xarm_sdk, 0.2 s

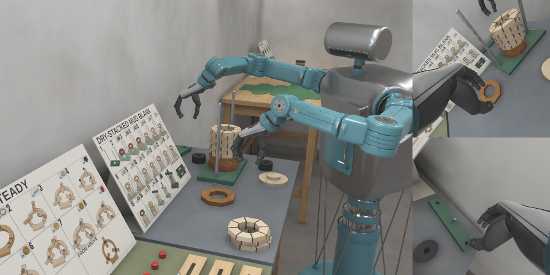R 656 -300 172, 0 0 -100, 91 -42 0, 41, tips 15 19 125, 21 75 125, 4 75 125. L 554 148 148, 0 -1 -100, -74 67 -1, 42, tips 15 -18 124, 21 -75 125, 4 -75 125. Base. Camera 1036 1387 652, -25 -92 -31, -97 25 4
right.set_servo_cartesian([655.9, -300.3, 172.4, -180.0, -0.2, 65.0])
right.set_gripper_position(367)
right.move_thumb(14.9, 18.7, 124.6)
right.move_index(21.4, 75.2, 125.4)
right.move_middle(4.0, 75.0, 125.1)
left.set_servo_cartesian([553.9, 147.9, 148.0, -179.5, -0.1, -132.4])
left.set_gripper_position(372)
left.move_thumb(14.8, -18.2, 123.8)
left.move_index(21.3, -75.0, 125.2)
left.move_middle(3.9, -75.4, 125.3)
base.move(0.0, 0.0, 0.0)

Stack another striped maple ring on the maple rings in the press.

right.set_servo_cartesian([655.9, -300.4, 172.5, -180.0, -0.2, 65.0])
right.set_gripper_position(362)
right.move_thumb(15.0, 18.7, 124.7)
right.move_index(21.4, 74.9, 125.4)
right.move_middle(4.0, 75.1, 125.0)
left.set_servo_cartesian([563.2, 201.2, 131.2, -179.7, -0.3, -129.4])
left.move_thumb(14.9, -17.7, 123.9)
left.move_middle(3.9, -75.5, 125.2)
